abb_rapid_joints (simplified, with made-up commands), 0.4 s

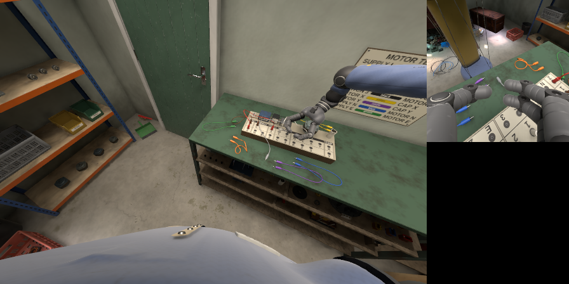R joints 102 46 -124 85 -67 57 88, 713 -306 169, -47 56 -68, 77 63 -1, 21, tips 0 -22 158, 15 21 160, -15 21 160. Torso joints 786. Base. Camera 132 7 755, 60 12 -79, 19 -98 -1
MoveAbsJ [102.0,46.3,-124.1,84.8,-67.1,57.0,88.0], v10, fine, tool0;
g_MoveTo 20.6;
Set_thumb [0.0,-22.5,158.4];
Set_index [15.2,20.5,159.9];
Set_middle [-15.2,20.8,159.9];
Set_torso [786.0];
Set_base [0.0,0.0,0.0];

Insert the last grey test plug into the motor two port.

MoveAbsJ [110.0,31.3,-136.8,86.8,-73.1,51.3,60.1], v150, fine, tool0;
Set_thumb [0.0,-22.9,159.0];
Set_index [15.2,20.5,160.0];
Set_middle [-15.2,21.3,160.3];
